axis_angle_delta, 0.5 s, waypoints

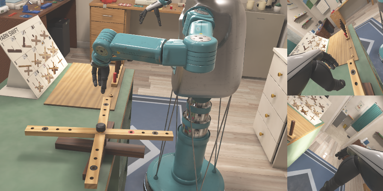R 349 -419 1016, 0 0 -100, 100 0 0, 96, tips 15 -12 123, 21 106 124, 4 106 125. L 382 421 966, 1 0 -100, -58 82 0, 45, tips 16 -17 124, 24 -76 126, 7 -77 125. Base. Camera 75 1348 1436, 14 -88 -46, -98 -19 8

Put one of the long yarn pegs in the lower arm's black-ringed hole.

right position: 0.0 0.0 0.0; rotation: 0.81 -0.25 -0.53 0.1; thumb: 0.0 0.0 0.0; index: 0.0 0.0 0.0
left position: 3.3 -19.7 0.6; rotation: -0.02 0.02 1.00 14.4; gripper: 4.5; thumb: 0.0 0.1 0.0; index: 0.0 0.0 0.0; middle: 0.0 0.0 0.0
base: 0.0 0.0 0.0
